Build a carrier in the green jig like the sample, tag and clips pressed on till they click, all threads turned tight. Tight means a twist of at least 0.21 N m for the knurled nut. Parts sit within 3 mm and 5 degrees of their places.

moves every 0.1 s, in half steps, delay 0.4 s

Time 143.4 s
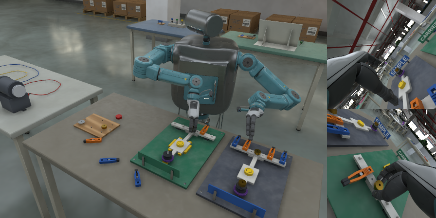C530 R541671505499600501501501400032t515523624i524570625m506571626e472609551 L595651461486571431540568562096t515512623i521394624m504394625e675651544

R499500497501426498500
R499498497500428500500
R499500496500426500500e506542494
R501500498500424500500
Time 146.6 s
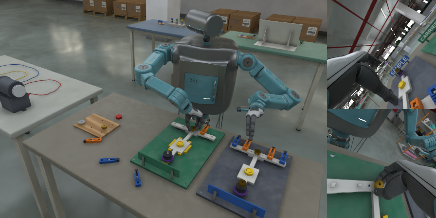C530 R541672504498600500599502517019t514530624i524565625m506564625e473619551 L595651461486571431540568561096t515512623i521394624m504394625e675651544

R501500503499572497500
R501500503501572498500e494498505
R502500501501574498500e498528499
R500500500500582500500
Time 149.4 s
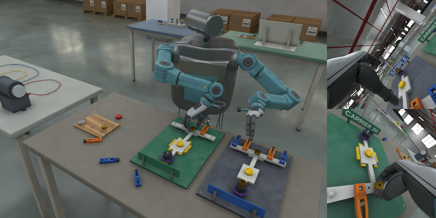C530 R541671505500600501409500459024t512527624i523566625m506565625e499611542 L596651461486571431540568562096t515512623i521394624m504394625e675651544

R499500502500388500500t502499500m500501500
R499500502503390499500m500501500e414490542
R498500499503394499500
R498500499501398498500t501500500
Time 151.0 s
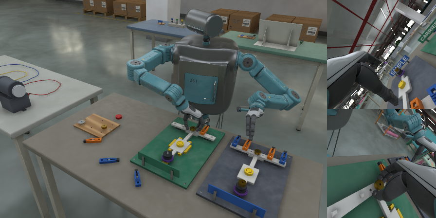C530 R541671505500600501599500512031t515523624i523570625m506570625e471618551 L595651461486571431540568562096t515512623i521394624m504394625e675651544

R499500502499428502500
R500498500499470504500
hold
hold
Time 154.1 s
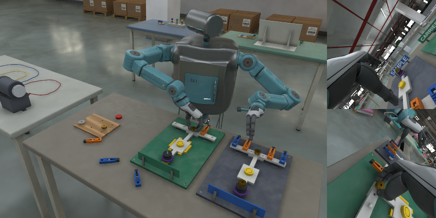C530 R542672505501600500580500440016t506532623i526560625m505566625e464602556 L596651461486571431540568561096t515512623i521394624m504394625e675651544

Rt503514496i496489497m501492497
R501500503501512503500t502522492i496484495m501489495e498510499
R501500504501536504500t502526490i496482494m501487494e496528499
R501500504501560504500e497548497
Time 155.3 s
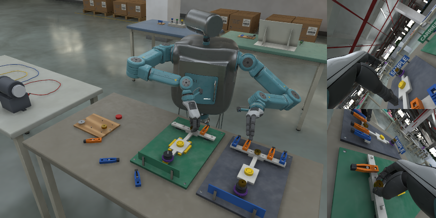C530 R541672505499600500512500401017t517531624i525563626m505563625e469613552 L596651461486571431540568562096t515512623i521394624m504394625e675651544

R499500497500548500500t502519494
R501500498500588500500e569508467
R501498498500606500500t503520493
R500498500499598502500e587506470
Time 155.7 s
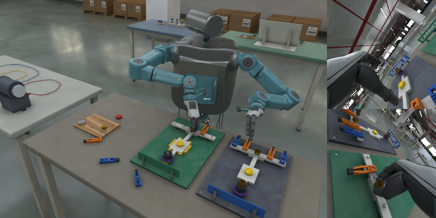C530 R541672505499600500507500400017t516531624i525563625m505563625e470613551 L595651461486571431540568562096t515512623i521394624m504394625e675651544

R500498500499560502500t506519494i496490496m500491496
R500498500499522502500t507518494
Rm500490496
Rt507519494
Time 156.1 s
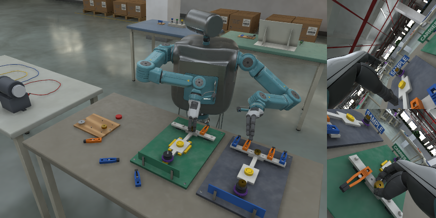C530 R542672505500600500449500414017t513530624i525561625m506564625e486615545 L596651461486571431540568562096t515512623i521394624m504394625e675651544

R497500501500510500500t507523492i497487495m500488494e507488498
R497500501498550499500t507525491i497486495m500487494e538484491
R497498501498588499500
R498498499500606500500t508526490i497486495m500486494e576508490
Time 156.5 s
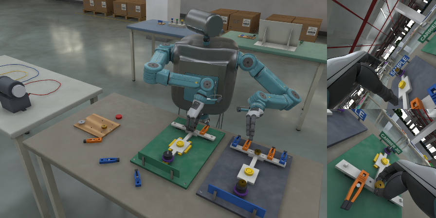C530 R542672505499600500434500425018t513530624i524562625m506564625e489615544 L595651461486571431540568562096t515512623i521394624m504394625e675651544

R498500499500600500500e571490493
R499498502500562500500
R499498502500522500500
R499498504t514524492m500486494
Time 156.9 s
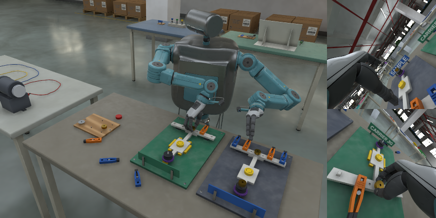C530 R541672505500600500409500459017t512531624i525561625m506564625e500615542 L596651461486571431540568562096t515512623i521394624m504394625e675651544

Rt515519494i496491497m500489496
R499498504500504500500t515517495i497492497m500490496e502492501
R501498504500526500500t514517495m500491496e519486500
R501498503500544500500t511517495e532486499
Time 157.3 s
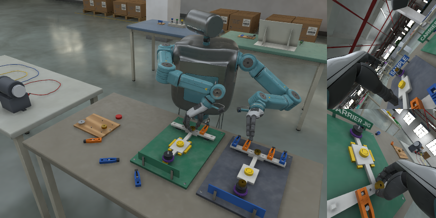C530 R541672504500600500400500495017t509531624i525560625m506565625e506613542 L595651461486571431540568562096t515512623i521394624m504394625e675651544

R503500499500534500500t511518494
Rt511521493i497488496m499493497
R498498499500504500500t512523492i497488496m499492497
Rt512526490i497486495m499491496
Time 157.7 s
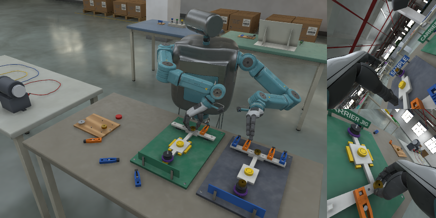C530 R541671505500600500400500507018t513529624i525563626m507563625e509611542 L595651461486571431540568562096t515512623i521394624m504394625e675651544

R498500499t513527490m499491496
Rt510520494i497489497m499493498
Rt503506499i498496499m500498500
Rt500499500i499500500m501502500
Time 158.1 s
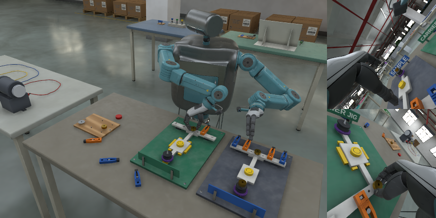C530 R542671505500600500402500517018t513529624i525563625m507562624e510611542 L595651461486571431540568562096t515512623i521394624m504394625e675651544

R498500499500500500500t500498500i500501500m501502500
R498498499t501498500i500502500m500503500
R499494497t501498500i500503500m500503500
R501488498t502495499i500506499m500506500
R500480500t503494500i500507500m500507501e500478500
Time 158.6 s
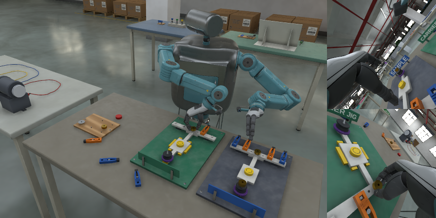C530 R542671505500600500402500518021t511527625i525564626m507562624e510612542 L595651461486571431540568562096t515512623i521394624m504394625e675651544

R499476502t503496500m500506501e497474501
R500484500t502499500i499503500m500504501e499482502
R502494501
hold
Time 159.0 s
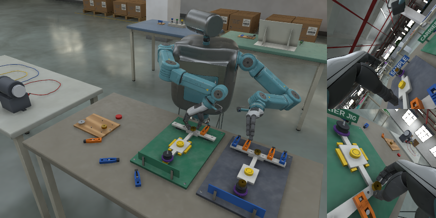C530 R541669505500600500402500518031t513522624i525569625m507568624e510609542 L595651461486571431540568562096t515512623i521394624m504394625e675651544

hold
R477488501496494505500
R449474503492488512500
R419472504490480520500e435460507
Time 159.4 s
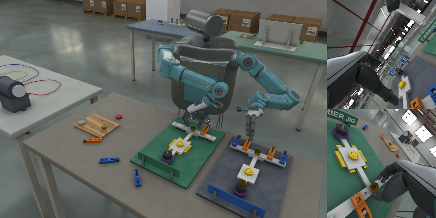C530 R541667505500600500402500517036t515521624i524572625m507572625e510607542 L595651461486571431540568562096t515512623i521394624m504394625e675651544

R400476507488476526500
R387480507483472526500
R384482508481470528500
R384486510481468528500
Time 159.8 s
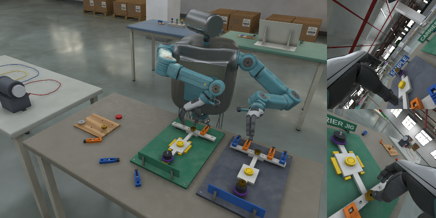C530 R531663505492600495401492509036t515521624i524572625m507572625e502602543 L595651461486571431540568562096t515512623i521394624m504394625e675651544

R384488510482468526500
R382490509480468525500
R380492509478466524500e415468557
R380494509476466522500e412480569
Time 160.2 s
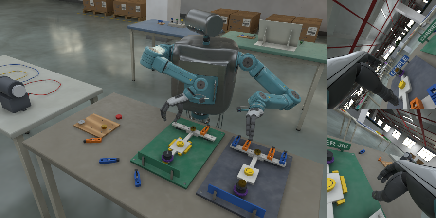C530 R506659506475594478404472490036t515521624i524572625m507572625e482595548 L595651461486571431540568561096t515512623i521394624m504394625e675651544

R384496510477466520500e392516584 Le500502500
R396500510478468516500e391544594
R410502508481472515500e404554600
R432504504484478512500e429548587
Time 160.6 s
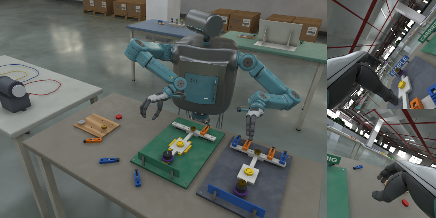C530 R480656507468584456416453473036t515521624i524572625m507572625e463589561 L596651461486571431540568562096t515512623i521394624m504394625e675651544

R451506504487484508500e454538567
R475506501
R490500499
hold
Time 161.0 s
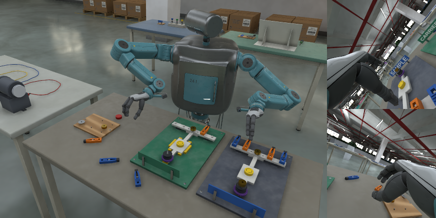C530 R461656508470573439428441464036t515521624i524572625m507572625e442598581 L595651461486571431540568561096t515512623i521394624m504394625e675651544

hold
hold
Rt500497501i499505501m499496498
Rt500487502i497516502m498483487
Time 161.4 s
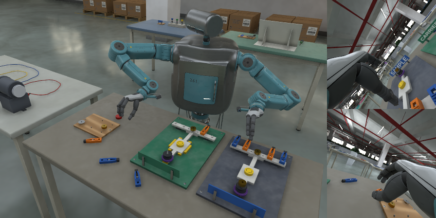C530 R457657508471571436430439463036t515521624i524572625m507572625e439601585 L595651461486571431540568562096t515512623i521394624m504394625e675651544

Rt500475501i495526501m499474469
Rt500471498i493527497m500476460
Rt500478497i494518496m501489467
Rm501497482
Rm501499492
Rm500500494
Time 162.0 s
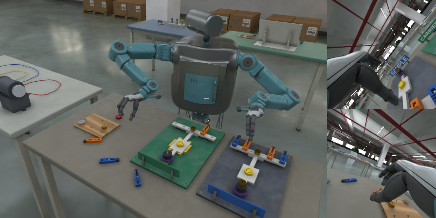C530 R457657508471571436430439464053t515504626i520594627m505550604e439601585 L595651461486571431540568562096t515512623i521394624m504394625e675651544

R496500501t500507501i500497501
R475498507500508492500t500513502i500491502e484516531
R447494515501518484500t500516501i500489501e471528560
R417494524498526472500t500513500i500488500e468538584
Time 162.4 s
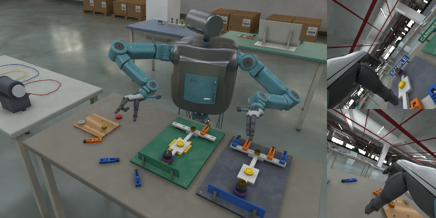C530 R457657508471571436430439464071t515488623i515606624m506543578e439601585 L595651461486571431540568562096t515512623i521394624m504394625e675651544

R395492528496532467500t500510500i500489500e472528590
R386494531492536464500t500511500i500487500e481514582
R386496531488540463500t500509500i500487500e487506569
R385498533486542464500t500506500i500490500e493504556
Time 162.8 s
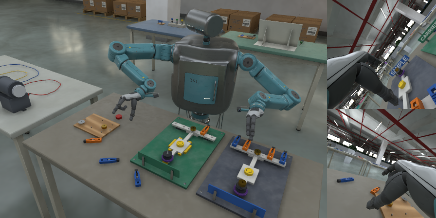C530 R450656510472574438422445470053t515502625i515595626m506544574e435606596 L595651461486571431540568562096t515512623i521394624m504394625e675651544

R385504533483542466500t500503500e497504545
R389512535478542468500t500502500e498508539
R394522532477540472500t500498500e499510523
R412538527480534477500t500506499i500492499m500500499e500508515
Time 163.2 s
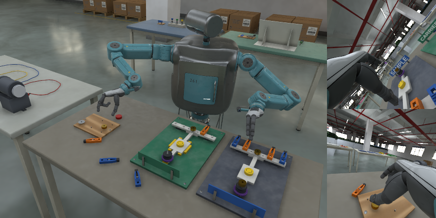C530 R426656517476577440405468497033t515514625i515580625m506544574e432608611 L595651461486571431540568562096t515512623i521394624m504394625e675651544

R435546522484526485500t500502500i499500500m501500500
R465548512490516493500t500508499i500494499m500500499
R488542505t500499500i500504500m500500501
R498526499
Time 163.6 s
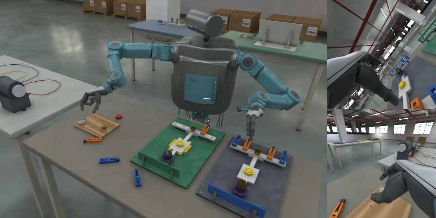C530 R402659523475573436404492528030t515515625i515577625m506544574e431610617 L595651461486571431540568562096t515512623i521394624m504394625e675651544

hold
hold
hold
hold
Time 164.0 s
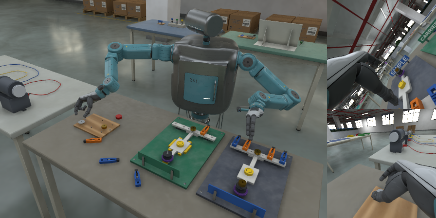C530 R395668526473570434407500538024t515519624i515574625m506543574e431612616 L595651461486571431540568562096t515512623i521394624m504394625e675651544

hold
R502498501
hold
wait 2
R498512499501500498500
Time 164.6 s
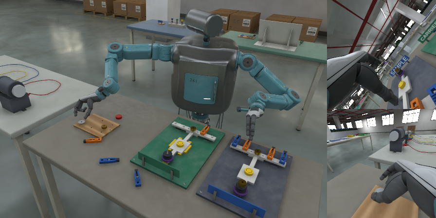C530 R396669526473570434407499538028t515517624i515577625m506543575e431612616 L595651461486571431540568562096t515512623i521394624m504394625e675651544

R498526499501502498500
R498534499501502498500
R500534500
R500528500
R500520500
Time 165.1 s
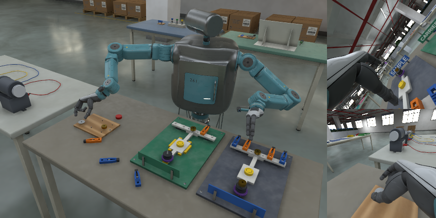C530 R395670526473571434407500538028t515517624i515577625m506543575e431613615 L595651461486571431540568562096t515512623i521394624m504394625e675651544

R500510500
hold
hold
hold
